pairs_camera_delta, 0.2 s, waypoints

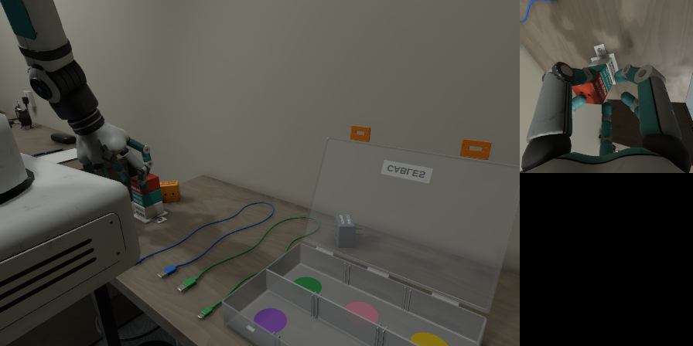R -288 25 739, 27 76 59, -90 -1 43, 54, tips 0 -37 147, 31 -10 146, 20 27 146, -19 27 146, -39 -15 139. Base. Camera 1120, -4 -94 -35

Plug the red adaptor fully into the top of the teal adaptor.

position x=+3 y=+20 z=+2 rotation rx=-2.8 ry=-0.6 rz=+1.8 grip=+1 thumb thumb_x=+0 thumb_y=+2 thumb_z=+0 index index_x=+1 index_y=+0 index_z=+0 middle middle_x=+1 middle_y=+1 middle_z=+0 ring ring_x=+0 ring_y=+1 ring_z=+0 little little_x=-1 little_y=+2 little_z=+8
